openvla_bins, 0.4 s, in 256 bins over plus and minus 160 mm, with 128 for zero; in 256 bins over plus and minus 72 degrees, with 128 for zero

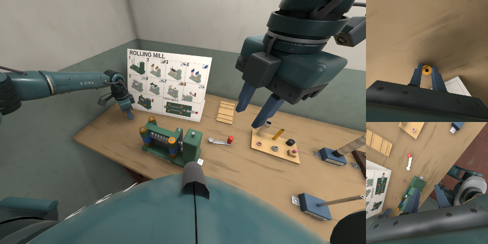R 135 -17 246, 0 66 75, 39 69 -61, 37. L -279 -35 648, 0 67 74, -50 -64 58, 23. Base. Head 4 48. Camera 473, 0 -67 -74

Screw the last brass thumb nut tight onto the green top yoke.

128 128 128 128 128 128 86 132 107 101 128 124 124 31 128 128 128 128 128
